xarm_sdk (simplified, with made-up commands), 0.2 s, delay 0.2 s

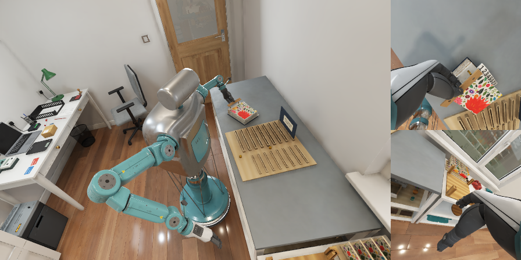R 323 -467 163, 0 0 -100, 100 0 0, 96, tips 15 -12 123, 21 106 124, 4 106 125. L 167 606 100, 79 -55 -29, 23 -17 96, 0, tips 16 -40 125, 21 -55 125, 5 -55 125. Base. Camera 549 -661 1076, -40 61 -68, 91 37 -20
right.set_servo_cartesian([322.5, -466.6, 163.0, 179.9, -0.1, 90.0])
right.set_gripper_position(850)
right.move_thumb(15.0, -12.0, 123.1)
right.move_index(21.2, 105.6, 124.3)
right.move_middle(4.0, 106.3, 125.3)
left.set_servo_cartesian([167.0, 605.5, 100.4, 106.6, -0.5, 55.0])
left.set_gripper_position(0)
left.move_thumb(15.8, -40.2, 124.6)
left.move_index(20.6, -55.2, 125.3)
left.move_middle(4.7, -54.9, 125.4)
base.move(0.0, 0.0, 0.0)

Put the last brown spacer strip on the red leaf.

right.set_servo_cartesian([322.6, -466.7, 162.9, 179.9, -0.1, 90.0])
left.set_servo_cartesian([166.5, 605.9, 95.3, 106.6, -0.5, 55.5])
left.set_gripper_position(4)
left.move_thumb(15.9, -48.8, 121.5)
left.move_index(20.9, -50.4, 123.5)
left.move_middle(4.8, -51.8, 124.1)
base.move(0.1, -0.1, 0.0)
